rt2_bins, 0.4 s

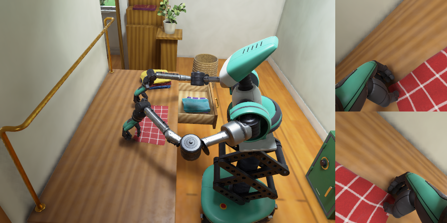R 696 -151 829, -20 -2 -98, 98 9 -20, 32, tips 15 24 124, 21 70 125, 4 70 125, -13 70 122, -27 73 109. L 664 161 829, -21 -1 -98, -97 -8 21, 32, tips 15 -23 124, 21 -70 125, 4 -70 126, -12 -70 121, -27 -72 109. Base. Camera 328 1129 1737, 12 -80 -59, -99 -17 2

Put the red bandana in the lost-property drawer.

0 127 127 158 130 103 128 170 128 128 128 128 128 128 128 128 128 128 128 128 128 128 128 127 129 157 129 102 128 170 128 128 128 128 128 128 128 128 128 128 128 128 128 128 128 128 128 128
